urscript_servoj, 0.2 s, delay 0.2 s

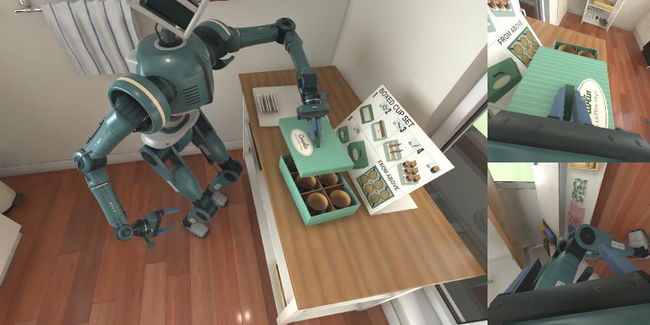R joints -47 23 20 79 -71 72 -46, 105 -315 608, 40 77 -50, -17 -47 -86, 110. L joints 90 54 -102 106 -95 27 2, 543 122 942, 48 -61 -63, -78 -63 1, 15. Torso joints 367. Base. Camera 604 -595 1616, -29 55 -78, 89 46 0
servoj([-0.8123, 0.3933, 0.3452, 1.3789, -1.2386, 1.2639, -0.8046]) # right
rq_move(0) # right
servoj([1.5650, 0.9436, -1.7863, 1.8485, -1.6516, 0.4651, 0.0329]) # left
rq_move(219) # left
set_torso([0.367])
set_base([0.000, 0.000, 0.0000])

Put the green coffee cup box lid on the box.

servoj([-0.8160, 0.3934, 0.3468, 1.3846, -1.2378, 1.2636, -0.8023]) # right
servoj([1.5487, 0.6206, -1.7807, 1.6284, -1.8722, 0.4818, 0.3526]) # left
rq_move(239) # left
set_torso([0.366])
set_base([0.000, 0.000, -0.0001])
